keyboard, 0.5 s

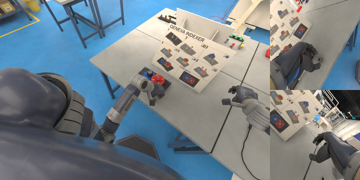R 517 525 260, 23 94 27, 39 -34 86, 43, tips 15 18 124, 24 76 125, 6 76 125, -10 40 66, -22 39 60. L 129 615 302, 0 100 0, -94 0 -34, 36, tips 16 -21 124, 24 -72 125, 6 -72 125, -10 -40 66, -21 -39 60. Camera 661, 0 87 50, 100 0 0

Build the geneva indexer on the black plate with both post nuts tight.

R> x1 L> a1 f11
